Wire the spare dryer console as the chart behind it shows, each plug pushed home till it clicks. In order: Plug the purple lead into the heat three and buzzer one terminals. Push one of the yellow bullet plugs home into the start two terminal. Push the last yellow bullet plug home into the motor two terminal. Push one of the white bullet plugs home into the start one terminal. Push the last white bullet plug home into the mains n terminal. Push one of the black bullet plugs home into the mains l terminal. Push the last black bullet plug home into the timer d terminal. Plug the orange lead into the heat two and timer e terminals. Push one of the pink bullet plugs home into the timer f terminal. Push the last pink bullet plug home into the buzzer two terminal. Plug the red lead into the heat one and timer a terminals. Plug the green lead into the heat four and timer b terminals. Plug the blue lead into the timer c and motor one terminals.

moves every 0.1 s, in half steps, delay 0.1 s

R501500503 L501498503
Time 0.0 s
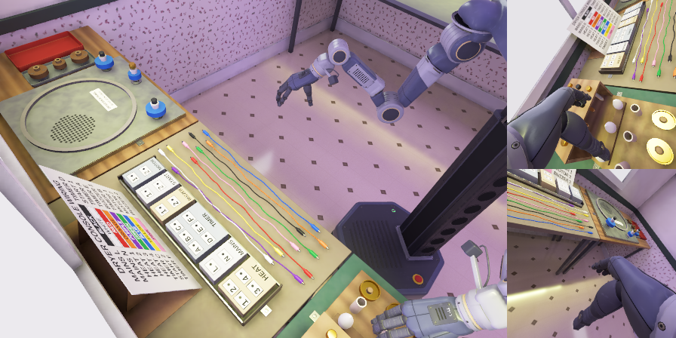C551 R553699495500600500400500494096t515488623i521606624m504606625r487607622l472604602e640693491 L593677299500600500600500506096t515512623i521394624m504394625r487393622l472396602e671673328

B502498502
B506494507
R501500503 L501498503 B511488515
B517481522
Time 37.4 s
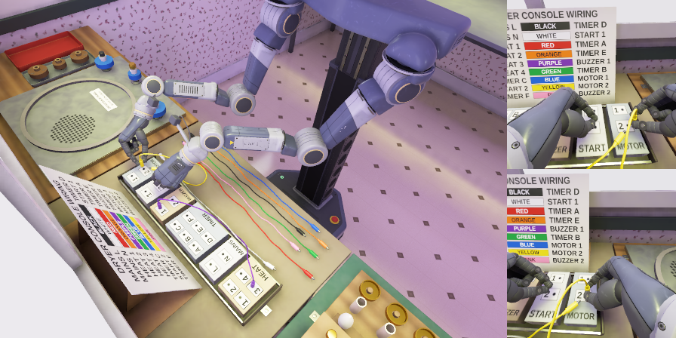C551 R424707424529581449413500451000t515536624i516557626m506545564r490542558l478541553e503689485 L441707407450582528551502586000t509456623i518450624m507455564r490458558l478459552e557681425

hold
R504496500 L504498500
Li500500501m500500501
Lt504500500
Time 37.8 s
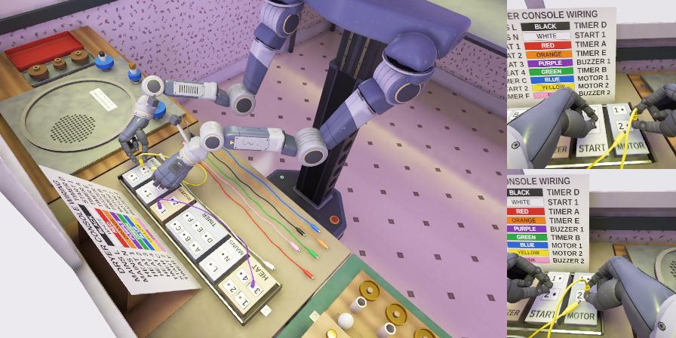C551 R424707424529581449413500451000t515536624i516557626m506545564r490542558l478541553e503690485 L441707407450582528551502586000t509456623i519450625m507456567r490459560l479459554e558681425

R503498499
hold
Li500499500
R504500500499502502500t501511497i502490497r500501499l500500499
R505502498498502506500m500500499
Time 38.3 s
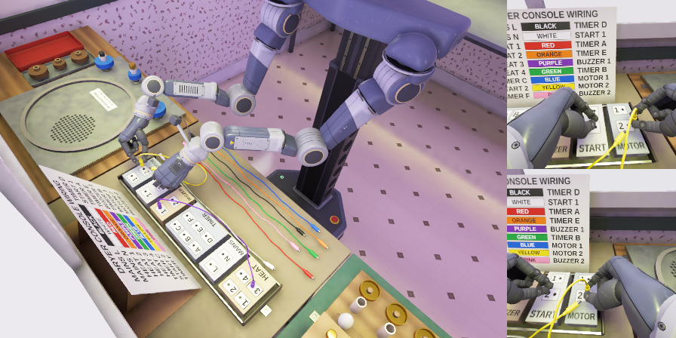C551 R424707424529581449413500450000t515536624i516557626m506545564r490542558l478541553e503689485 L441707407450582528551502586000t509456623i519450625m506456568r490459560l479459554e558681425

R505504498498500506500t501512497r500501498 L504498500t504500500i500497501m500500502r500500502l500501501
R504506500t501511497i501489496l500500499 Lm500500503r500501503l500501502
R504506501i501488496 Ll500501503
R502506501 Lt504498499i501499500l500500501
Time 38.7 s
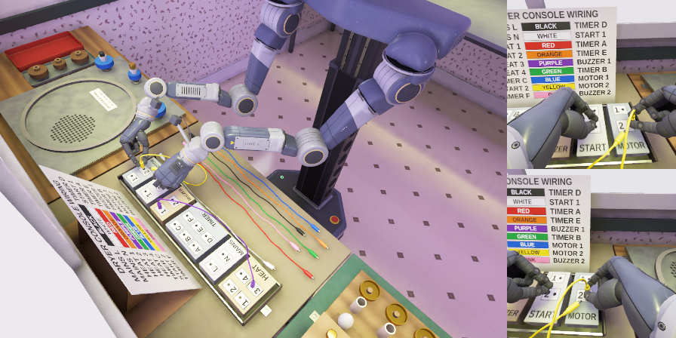C551 R425708423527581448413497451000t514537624i517558627m506545564r490543556l478541551e504691485 L441707407450582528551502586000t510457623i519451625m506456569r490459561l479460555e558681425

R502504501 Lt503498499m500500499r500500499
R502504501 Lm500500498l500500499
R503508499t501513495i502487495m500501499 Ll501500499
R504512500t501515495i503485494 Lr500499499l501500499
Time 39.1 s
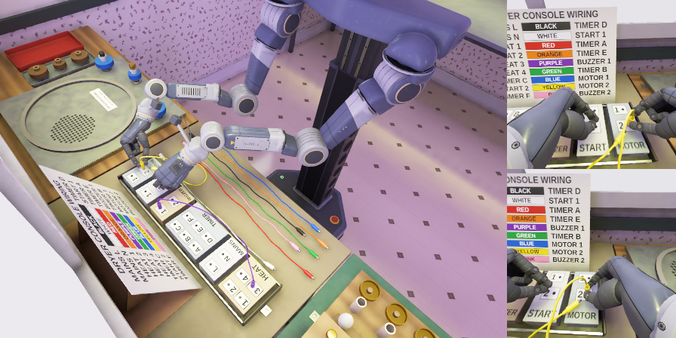C551 R425709423527581448413497451000t515536625i516557626m506545563r490543556l478542551e505691486 L441707407450582528551502586000t510458622i520452625m507456570r490459562l478460556e558681425

R504514501t501517494i503483493
R504514501t501518493i504481492
R504514500t500520492i503479491 Lm500500499
R504512500t500521492i503478491
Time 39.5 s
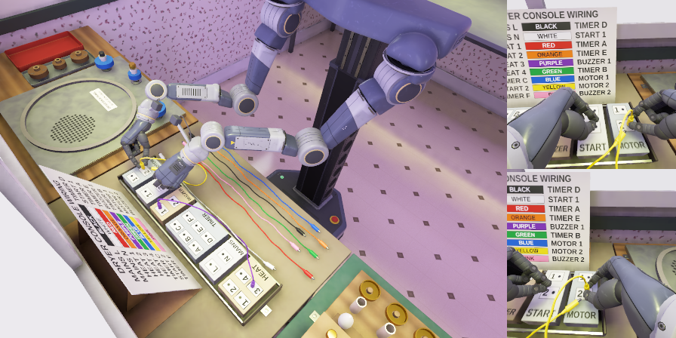C551 R425710423527581447413497451000t516537624i517557626m506546563r490543556l478542551e505691486 L441707407450582528551502586000t510458622i520452625m507456569r490459561l479460556e558681425

Rt500511497i497488496 Lt502498500
R505502498t501499500i497499499
R506496496t502493501i500507501
R506494496t501488501i499512501m500498503r500498503l501499503 Lt503499499i501496501
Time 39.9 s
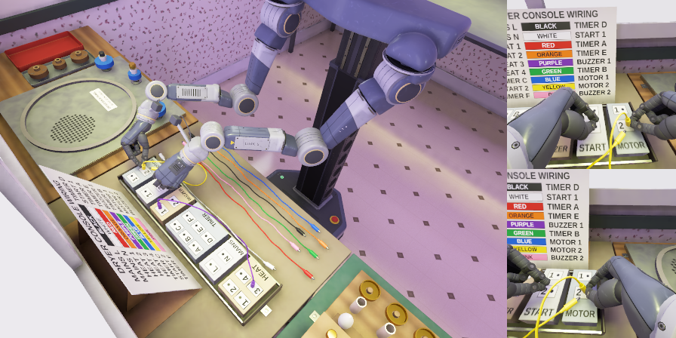C551 R424711424527581448413497451000t514542623i517552625m506546563r490543556l478542551e505691486 L441707407450582528551502586000t510458622i520452625m507456568r490459561l479460555e558681425

R503490499t500492501m500499503r500497504l500499503 Lt503497500i500497501m500500501
R502488501t499495501i498506500m500500506r500498506l501498506 Lt504491498i500503498
R503486499m500500504r500499503 Lt505485496i501510495m500500499r500500498l500499498
R503482499i499500500m500497505r500500502l500500503 Lt505484495i501511494m500500497r500500497
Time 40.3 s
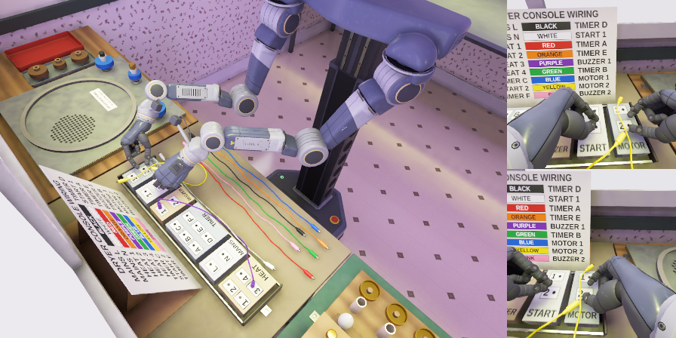C551 R425710423527581448413497451007t516531624i516563626m506544566r490540560l478540554e505691486 L441707407450582528551502586000t510457623i520452625m507456569r490459561l479460555e558682425

R503480497m500498504r500500502l500500502 Lt503500500i497496501l500500498
R503484497m500500505 Lt502507502i495489503m500500501r500500501l500500501
Rr500500502l501499502 Lt502505502i496494503m500500503r500500502l500501502
Rm500501502r500500502l501500501 Lt503503501m500500502
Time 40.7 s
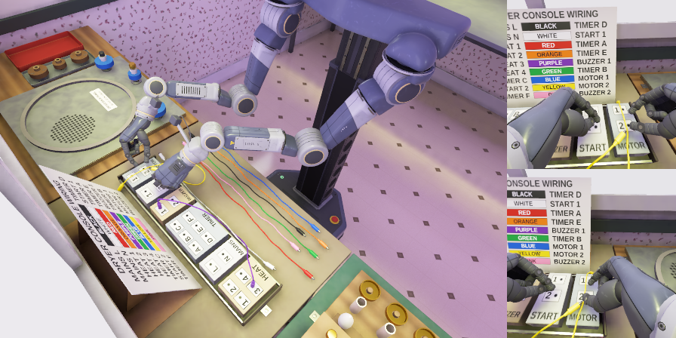C551 R425707423527581448413497451007t515531625i515564626m507542572r490540563l478539558e504690485 L441707407450582528551502586000t511451621i521454624m507456566r490459559l479460554e558681425

Rm500500501r500500502l501500501
R502498501r500500502
Lt504503501
R504496500503498503500t500498500i500501500 L505492498499500497500t503504501i501496501
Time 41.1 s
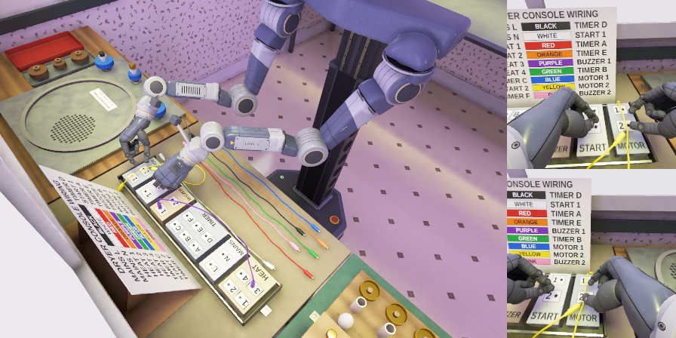C551 R425706423527581448413497451008t515531625i515563626m507543574r490540566l479539559e504690485 L441707407450582528551502586000t509452621i519454624m507456568r490459561l478460555e558681425

R504494500509494506500 L511482494495502491500t503511502i501490503m500500503r500500502l501500502
R505492498516490509500 L525468486491506486500t503519502i500482503m500500505r500502503l501500504
R506490496523486513500 L541454478487508480500t503521502i500479503m500500506r500502504
R509486495526484517500 L553452470484508476500t502513501i499487501r500501503l500500502
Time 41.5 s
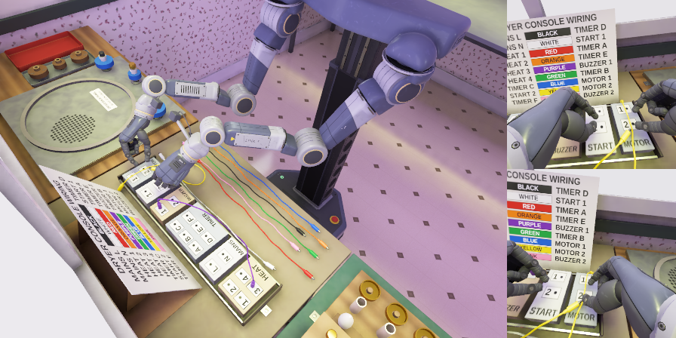C551 R425706423525587457416498446010t515529625i515564626m507543574r490540566l479539559e503689484 L445702404458587524553502585000t512465623i520442627m507456572r490460563l479461558e557681424

R510486496525484519500 L564458463483508474500t501505501i499494500
R513488494524482520500 L570468459483508474500i498499500r500499501
R513490494524482520500 L573480458482508475500t501499500i498501499
R515492495522482520500 L575490459482508475500t501499500
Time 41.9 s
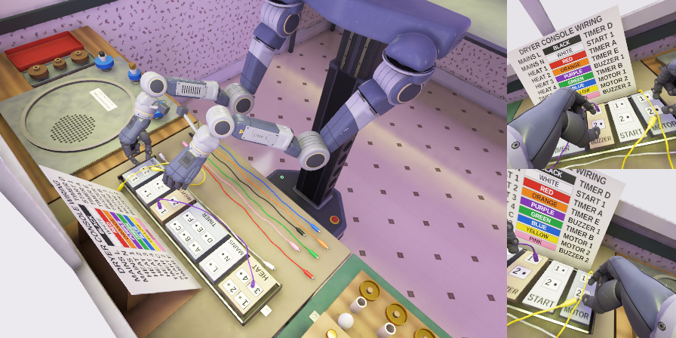C551 R427704422516596477424497435010t515529625i515564626m507543574r490540566l479539559e501688483 L460694396477596514558503581014t513473624i518433627m507456575r490460565l479461559e557680420

R517494496522482520500 L575496457482508475500i498501499
R517494496522484522500 L575498457480508475500t501499501
R517496494521484523500 L575500459480508475500
R517498496521482523500 L575500459480508475500t501499501i498501500
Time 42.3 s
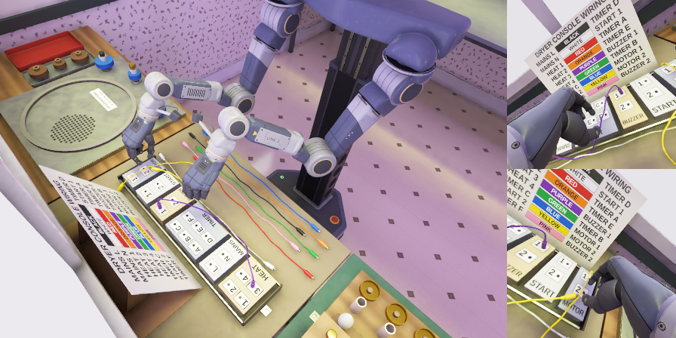C551 R429703422502600496434498425010t515529625i515564626m507543574r490540566l479539559e501688483 L477694386496600500564503577012t514472624i516434626m507456575r490460566l479461559e562683416

R516498498520482525500 L575500457479508477500
R519498497518482525500 L573500458479508477500
R519498497518482525500 L575500459479508477500
R519500497516482526500 L575500459478508478500
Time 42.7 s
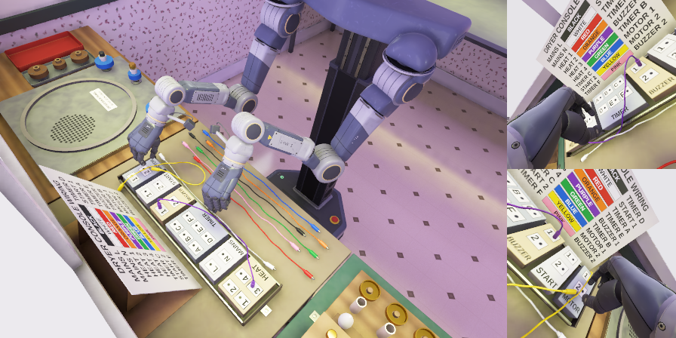C551 R432703422483598510446499416010t515529625i515564626m507543574r490540566l479539559e503689484 L494694375513598484569503572011t515471625i515435626m507456575r490460566l479461559e569686414

R518500499515482527500 L575500459478506478500
R518502499515482527500 L575500459478506478500
R516502498513482527500 L575502459476508480500
R516504498512484529500 L574506461476508480500
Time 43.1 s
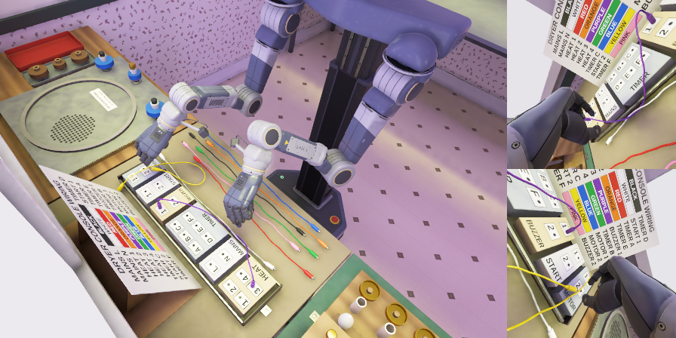C551 R435703421461590517458499409010t515529625i515564626m507543574r490540566l479539559e507692487 L511694365527590467573503568011t515471625i515435626m507456575r490460566l479461559e578691413

R515506500512484529500 L574514461478508480500
R514508501510482528500 L561536466476508480500
R514508501510482530500 L544562477476506480500
R512510503510482530500 L526576489475506481500
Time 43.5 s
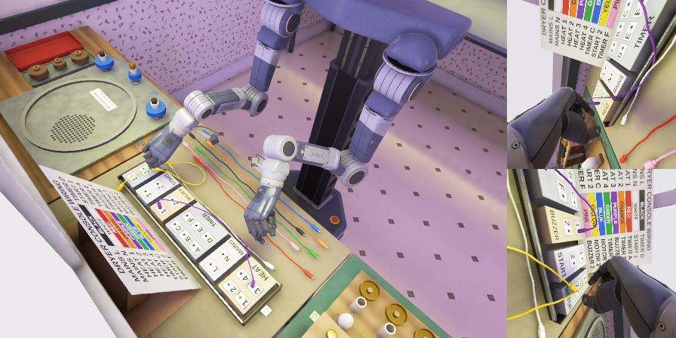C551 R437704421440578518471499404010t515529625i515564626m507543574r490540566l479539559e513695493 L526699356538577449578503563011t515471625i515435626m507456575r490460566l479461559e590696418

R510510502508482529500 L510578497474508483500
R507512503506484528500 L500570504476508484500
R506510502504486523500 L500558506482506486500
R504506501502490516500 L500542504487504490500
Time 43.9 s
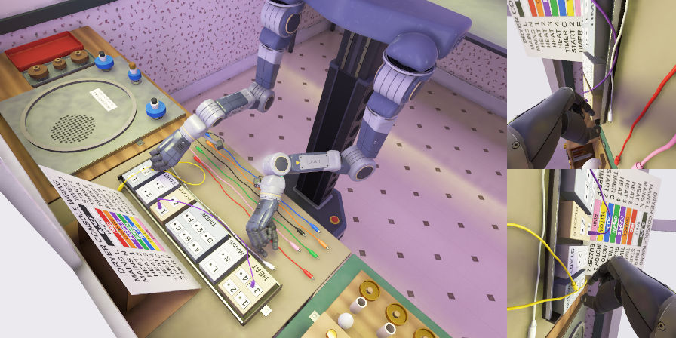C551 R438706421422561513484500401010t515529625i515564626m507543574r490540566l479539559e520698500 L528715355544561434582503558011t515471625i515435626m507456575r490460566l479461559e599699426

L502524501
L502512501
hold
hold
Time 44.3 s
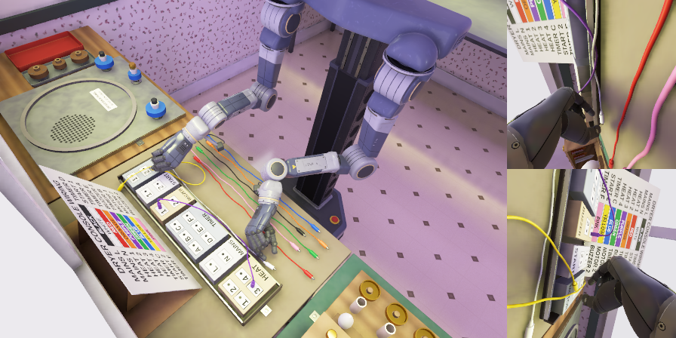C551 R438706421419557511487500401010t515529625i515564626m507543574r490540566l479539559e522699502 L528720355545557431582503557011t515471625i515435626m507456575r490460566l479461559e601699427

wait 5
R499500502 L499500502
hold
hold
hold
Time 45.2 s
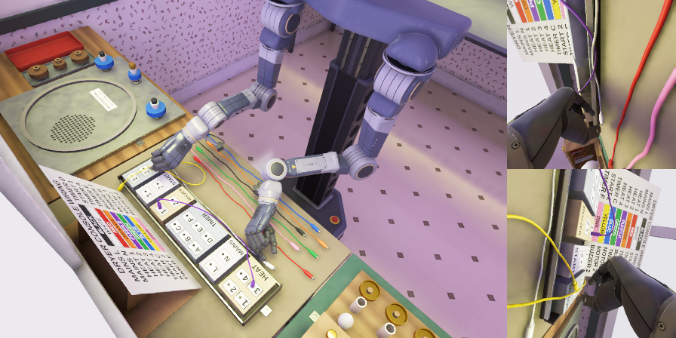C551 R438706421419558511486500401010t515529625i515564626m507543574r490540566l479539559e522699502 L528720355545557431582503557011t515471625i515435626m507456575r490460566l479461559e601699427

R502512501t500502500i500499500
R502524501
R502526501499498502500
R502520501
